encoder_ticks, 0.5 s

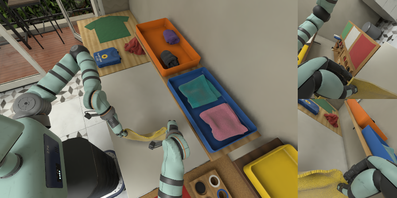R joints 84 48 -53 89 106 -74 23, 576 -56 1067, 5 6 -100, 58 81 8, 0, tips 16 35 103, 17 49 105, 3 46 104. L joints 92 62 -65 135 93 -63 33, 379 27 1063, 27 -2 -96, -17 98 -7, 0, tips 15 -34 104, 20 -48 105, 4 -46 104. Torso joints 244. Base. Camera 405 -198 1696, 21 46 -86, 92 -39 1
2998,2596,1439,3055,3253,1202,2307,0,16,35,103,17,49,105,3,46,104,3091,2758,1307,3582,3109,1328,2428,0,15,-34,104,20,-48,105,4,-46,104,244,0,0,2048

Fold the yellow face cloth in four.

3083,2505,1451,2931,3399,1089,2166,0,15,50,96,16,35,100,4,43,102,3203,2741,1326,3579,3281,1283,2431,0,15,-53,95,17,-34,99,3,-41,102,244,0,0,2048
